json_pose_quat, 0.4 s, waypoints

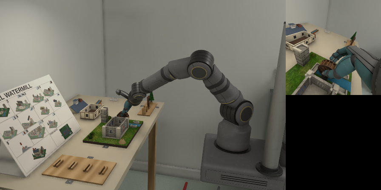R 576 -103 70, 50 0 -86, 2 -100 2, 34, tips 13 16 104, 20 62 106, 6 63 105. Base. Camera 155 1111 566, 25 -92 -30, -97 -26 1
{"arm": {"position": [0.576, -0.103, 0.070], "rotation": [0.006, 0.965, 0.011, 0.261], "gripper": 0.034, "thumb": [0.013, 0.016, 0.104], "index": [0.020, 0.062, 0.106], "middle": [0.006, 0.063, 0.105]}, "base": [0.000, 0.000, 0.000]}

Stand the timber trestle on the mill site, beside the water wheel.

{"arm": {"position": [0.562, -0.109, 0.100], "thumb": [0.013, 0.015, 0.105], "index": [0.020, 0.061, 0.106]}}
